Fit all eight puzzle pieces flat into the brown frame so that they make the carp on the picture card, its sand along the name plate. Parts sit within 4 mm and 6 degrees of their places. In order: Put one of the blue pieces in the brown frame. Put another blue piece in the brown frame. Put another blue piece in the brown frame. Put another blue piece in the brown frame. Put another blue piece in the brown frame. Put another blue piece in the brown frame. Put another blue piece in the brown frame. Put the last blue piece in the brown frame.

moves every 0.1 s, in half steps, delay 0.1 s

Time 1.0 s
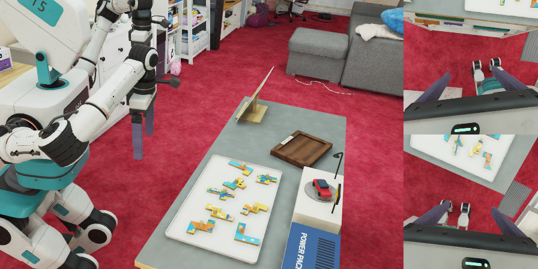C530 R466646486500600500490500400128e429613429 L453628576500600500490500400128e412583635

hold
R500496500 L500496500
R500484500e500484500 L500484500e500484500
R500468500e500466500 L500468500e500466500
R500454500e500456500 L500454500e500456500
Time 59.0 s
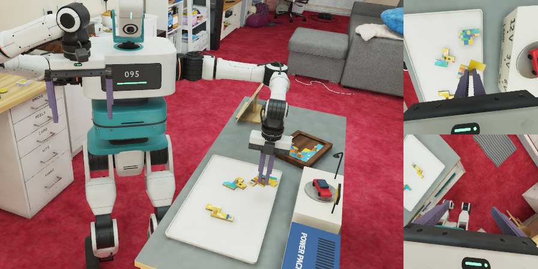C530 R427622475500600500404500472128e361588488 L566687508500600499596499471012e576619583

L551496621502558501500
L555498618503558499500
L558498615503560499500
Re500500500 L563500615503560499500e465508596
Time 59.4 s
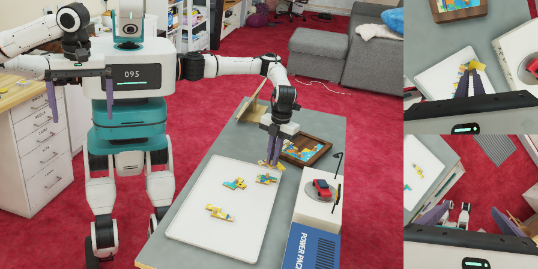C530 R427622475500600500404500472128e361588488 L577686534500600499574499433012e574619610

L565502614503558499500
L569506611500558500500
L571508610503560499500
L572508608503560499500e463504552
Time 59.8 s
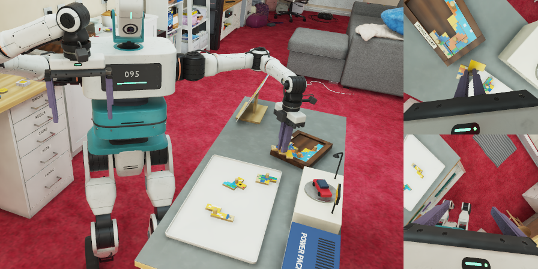C530 R427622475500600500404500472128e361588488 L592686559500600499538499407012e565621630

L572508603501558498500e470506540
L566508590501552498500e478504528
L555508575501542498500e487500516
L538512550501530498500e492498510
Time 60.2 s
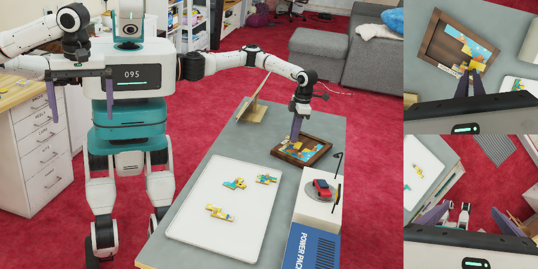C530 R427622475500600500404500472128e361588488 L607688581499600499496499400012e559622639

L523520529503518497500e497502503
L510526513503508499500
L503530503
L500522500
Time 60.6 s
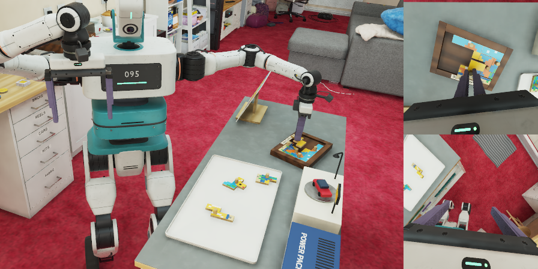C530 R427622475500600500404500472128e361588488 L613692589500600500481500402012e558622640

L501510498
L501504498
hold
hold
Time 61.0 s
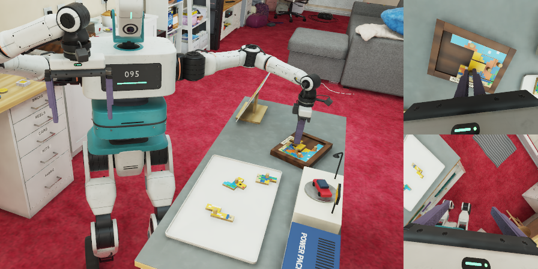C530 R427622475500600500404500472128e361588488 L613695589500600500481500402012e558622640

hold
L500500500
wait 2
L500504500
L500506500
L500508500
L500510500
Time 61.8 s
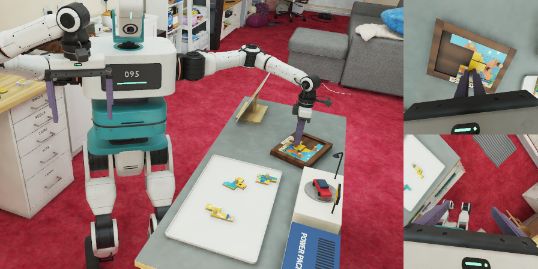C530 R427622475500600500404500472128e361588488 L613696589500600500481500402012e558622639

L498508499
L496506498
L496506498
hold
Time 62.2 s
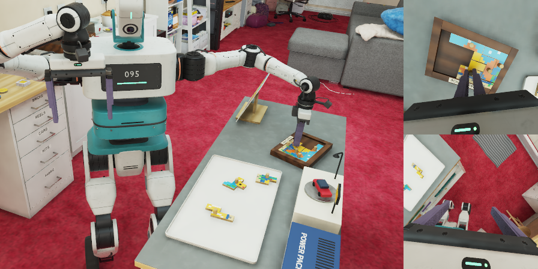C530 R427622475500600500404500472128e361588488 L613698589500600500481500402012e558622639

L500504500
hold
hold
L500504500500500500510
L500504500500500500508
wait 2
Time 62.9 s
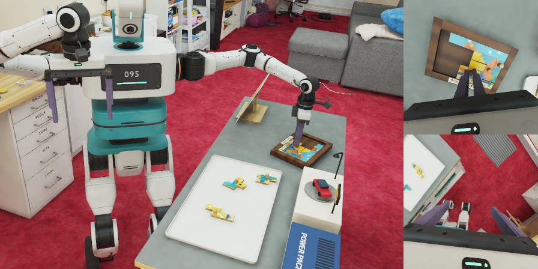C530 R427622475500600500404500472128e361588488 L613698589500600500481500402012e558622639

hold
hold
L500486500
L499464502
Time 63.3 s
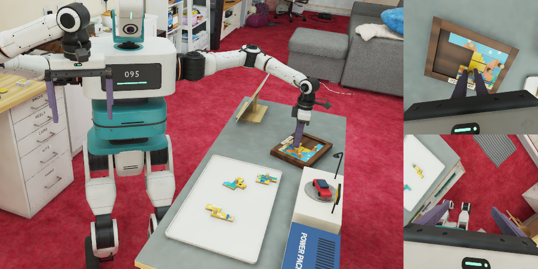C530 R427622475500600500404500472128e361588488 L613698589500600500481500402020e558622639

L492460492500502500500
L480478476500508500500e500502500
L465492455500514500503e505508493
L450494434500520500500
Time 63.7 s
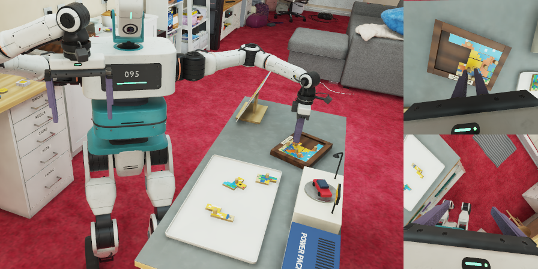C530 R427622475500600500404500472128e361588488 L610692586500600500478500402020e558621640

L436492419500524500500
L425494408500528500500
L421494402500530500500
L421494402499530502500e534500449
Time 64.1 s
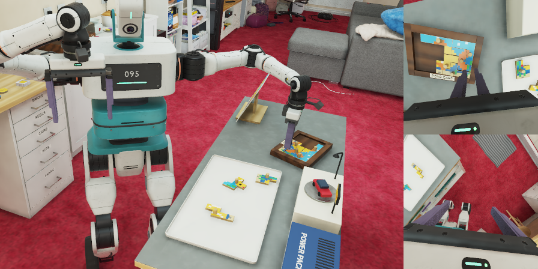C530 R427622475500600500404500472128e361588488 L597690570501600500461501408023e561621636

L421494402499530502500e536504439
L421496402499530502500e538500429
L421496402499532502504e537496420
L422498401499532502500
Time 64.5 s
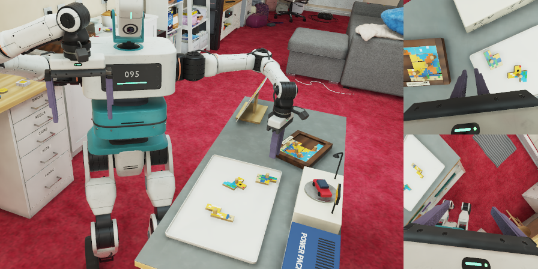C530 R427622475500600500404500472128e361588488 L579689548501600501441501419023e569621622

L422500401497530501505
L421500402497530501500
L421502402500530500500
L422504401500530500500
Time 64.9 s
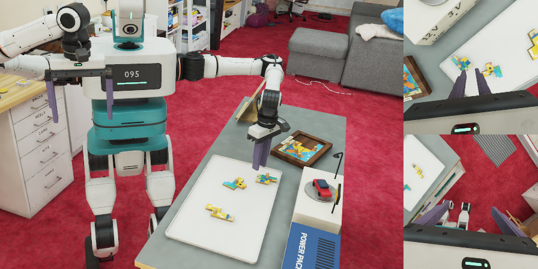C530 R427622475500600500404500472128e361588488 L562689527500600500423500436028e576620600

L422504401497530501500e495494381
Re497496501 L421504402497530501500e486492384
L421506402498530499500
L421506402500532500500
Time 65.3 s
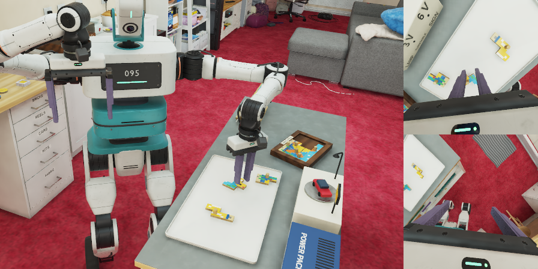C530 R427622475500600500404500472128e361587488 L544690505500600501411500455028e575618573

L427510409499528502500
L439518423497524501500
L456520440497518501500
L472516462497512501500
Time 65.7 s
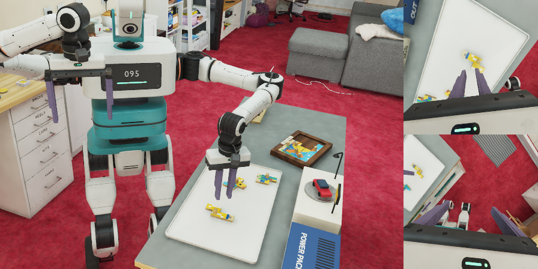C530 R427622475500600500404500472128e361587489 L528693486500600501403500475028e566620550

L485510479498506499500
L493504491
L497502497
hold
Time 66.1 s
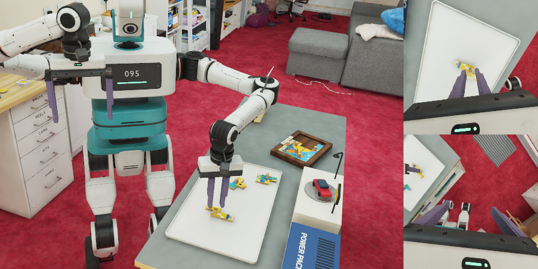C530 R427622475500600500404500472128e361587489 L524695480500600501402501481028e562621544

L500502500
hold
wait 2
L500518500
L501534503
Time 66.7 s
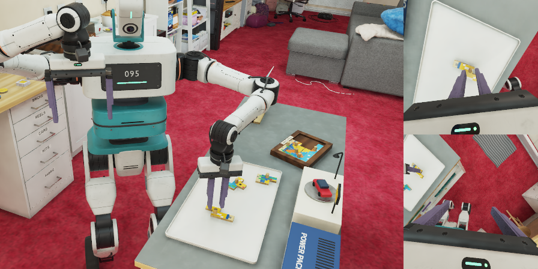C530 R427622475500600500404500472128e361587489 L524695480500600500402500480028e562621544

L501530503
L500518500
hold
hold
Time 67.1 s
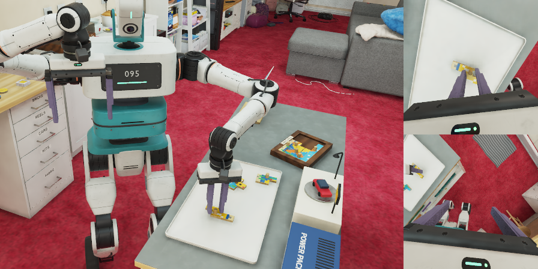C530 R427622475500600500404500472128e361587489 L524701480500600500402500480028e562624544

L501500498500502500472
hold
L500500500
hold
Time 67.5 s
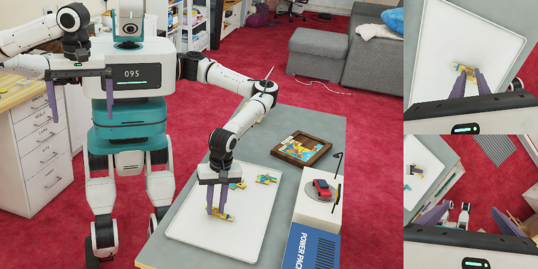C530 R427622475500600500404500472128e361587489 L524702480500600500402500481028e561624544

hold
hold
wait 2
L500464500
L503432503500498500500e508466508
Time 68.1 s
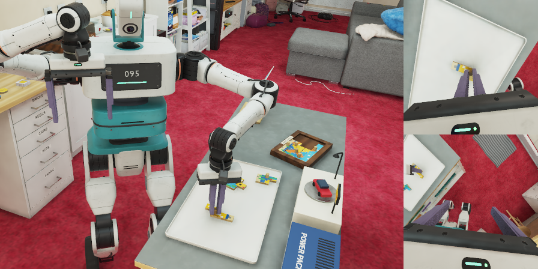C530 R427622475500600500404500472128e361587489 L524702480500600500402500481012e561624544

L515434517500488500500e516464524
L528456536500476500500
L547476554502464501500
L560488568502452501500
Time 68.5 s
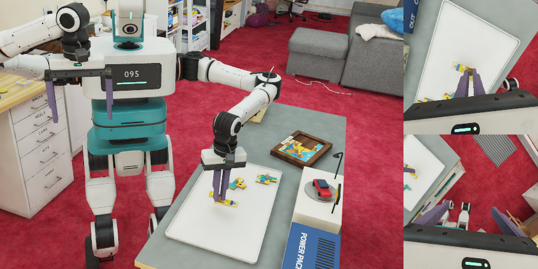C530 R427622475500600500404500472128e361587489 L527689484500600499404500472012e565618549

L572494582500444500500
L579494591500438500500
L582494595502436501500
L582494595502436501500
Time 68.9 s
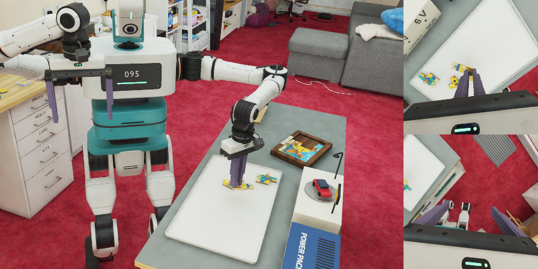C530 R427622475500600500404500472128e361587489 L543687501500600499423500436012e574618570

L582496595502436501500
L582498595502436501500
L582498595502434501500
L582498595502434501500
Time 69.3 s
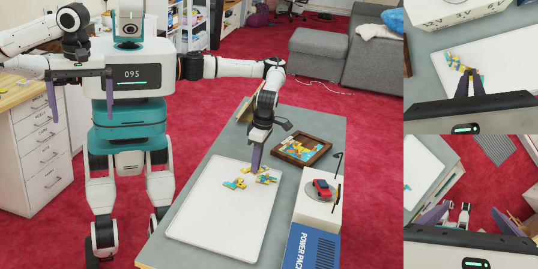C530 R427622475500600500404500472128e361587489 L561686522500600499463499407012e576619595

L582498595500436500500
L583500593501436498500e473508586
Re503502499 L583502593503436499500e469512574
L583502593502436501500e471508566
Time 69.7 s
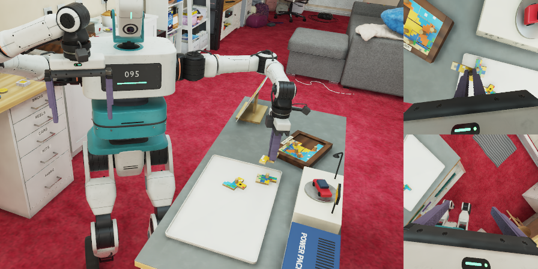C530 R427622475500600500404500472128e361588489 L579686542500600499513499401012e571620617

L582504595500436500500e467508558
L582506595501436498500
L581506592501436498500
L582506595503436499500
